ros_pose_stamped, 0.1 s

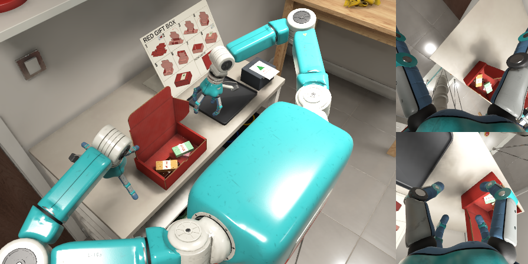R 413 -223 1017, 15 25 -96, -1 97 25, 86, tips 0 -50 123, 49 0 123, 0 50 123, -49 0 123. L 385 238 1124, 37 1 -93, 93 1 37, 126, tips 0 105 99, 104 0 100, 0 -104 100, -104 0 100. Base. Camera -148 447 1901, 43 -48 -76, -76 -65 -2
right_pose: {position: {x: 0.4132, y: -0.2228, z: 1.0174}, orientation: {x: 0.007, y: 0.989, z: 0.124, w: 0.076}}
right_gripper: {position: 0.0861}
right_thumb: {thumb_x: 0.0000, thumb_y: -0.0498, thumb_z: 0.1229}
right_index: {index_x: 0.0495, index_y: 0.0000, index_z: 0.1230}
right_middle: {middle_x: 0.0000, middle_y: 0.0497, middle_z: 0.1231}
right_ring: {ring_x: -0.0493, ring_y: 0.0000, ring_z: 0.1233}
left_pose: {position: {x: 0.3850, y: 0.2376, z: 1.1235}, orientation: {x: 0.690, y: 0.699, z: 0.136, w: 0.131}}
left_gripper: {position: 0.1261}
left_thumb: {thumb_x: 0.0000, thumb_y: 0.1048, thumb_z: 0.0991}
left_index: {index_x: 0.1040, index_y: 0.0000, index_z: 0.1003}
left_middle: {middle_x: 0.0000, middle_y: -0.1038, middle_z: 0.1005}
left_ring: {ring_x: -0.1039, ring_y: 0.0000, ring_z: 0.1003}
base: {forward: 0.0000, left: 0.0000, turn_left: 0.000}

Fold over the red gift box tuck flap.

right_pose: {position: {x: 0.4221, y: -0.2236, z: 1.0216}, orientation: {x: -0.070, y: 0.983, z: 0.147, w: 0.089}}
right_gripper: {position: 0.0860}
right_thumb: {thumb_x: 0.0000, thumb_y: -0.0499, thumb_z: 0.1232}
right_index: {index_x: 0.0499, index_y: 0.0000, index_z: 0.1233}
right_middle: {middle_x: 0.0000, middle_y: 0.0490, middle_z: 0.1229}
right_ring: {ring_x: -0.0488, ring_y: 0.0000, ring_z: 0.1232}
left_pose: {position: {x: 0.3849, y: 0.2376, z: 1.1235}, orientation: {x: 0.690, y: 0.699, z: 0.136, w: 0.131}}
left_thumb: {thumb_x: 0.0000, thumb_y: 0.1050, thumb_z: 0.0990}
left_index: {index_x: 0.1055, index_y: 0.0000, index_z: 0.0985}
left_middle: {middle_x: 0.0000, middle_y: -0.1050, middle_z: 0.0986}
left_ring: {ring_x: -0.1051, ring_y: 0.0000, ring_z: 0.0985}
